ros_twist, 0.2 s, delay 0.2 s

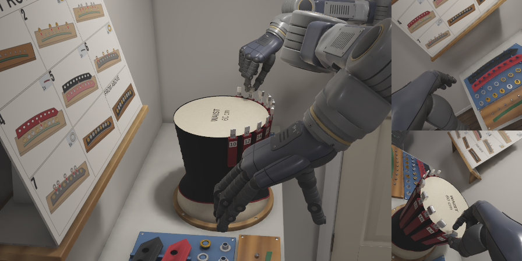R 473 -243 278, 27 8 -96, 62 75 23, 6, tips 15 32 125, 17 63 126, 7 44 65, -10 42 58, -21 40 52. L 430 392 363, 0 0 -100, -100 0 0, 96, tips 15 12 123, 21 -106 124, 4 -106 125, -13 -107 122, -28 -104 102. Base. Camera 445 861 728, 14 -87 -46, -99 -14 -5

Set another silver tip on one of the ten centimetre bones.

right_twist: {linear: {x: -0.003, y: -0.005, z: 0.034}, angular: {x: 0.00, y: 0.00, z: 0.00}}
right_gripper: {position: 0.008}
right_thumb: {thumb_x: 0.000, thumb_y: 0.000, thumb_z: 0.000}
right_index: {index_x: 0.000, index_y: 0.000, index_z: 0.000}
right_middle: {middle_x: 0.000, middle_y: 0.000, middle_z: 0.000}
right_ring: {ring_x: 0.000, ring_y: 0.000, ring_z: 0.000}
right_little: {little_x: 0.000, little_y: 0.000, little_z: 0.000}
left_twist: {linear: {x: 0.000, y: 0.000, z: 0.000}, angular: {x: 0.00, y: 0.00, z: 0.00}}
left_gripper: {position: 0.096}
left_thumb: {thumb_x: 0.000, thumb_y: 0.000, thumb_z: 0.000}
left_index: {index_x: 0.000, index_y: 0.000, index_z: 0.000}
left_middle: {middle_x: 0.000, middle_y: 0.000, middle_z: 0.000}
left_ring: {ring_x: 0.000, ring_y: 0.000, ring_z: 0.000}
left_little: {little_x: 0.000, little_y: 0.000, little_z: 0.000}
cmd_vel: {linear: {x: 0.000, y: 0.000}, angular: {z: 0.00}}
